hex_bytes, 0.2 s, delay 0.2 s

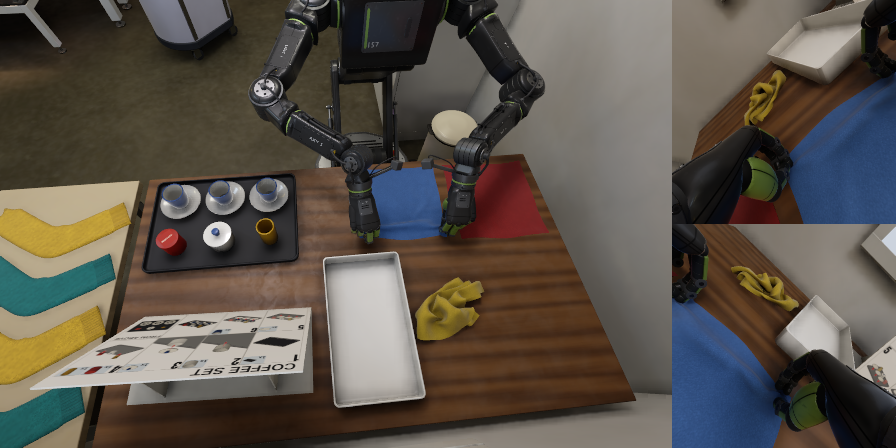R 96 788 370, 1 100 0, 23 -1 -97, 9, tips 15 36 122, 23 60 124, 6 61 124, -10 40 58, -21 40 53. L 318 789 390, 0 100 1, 5 -1 100, 0, tips 17 -51 116, 23 -57 123, 6 -54 120, -10 -40 62, -21 -39 56. Base. Camera 802, 1 90 44, 100 -1 0

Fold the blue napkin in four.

7F77EE7FD800800800FFF80D86A7E17F87C67F98007CF7EC8008008008008008007FB808803800800800DA78017E77F98038148037FD80C804800800800800800800800800800
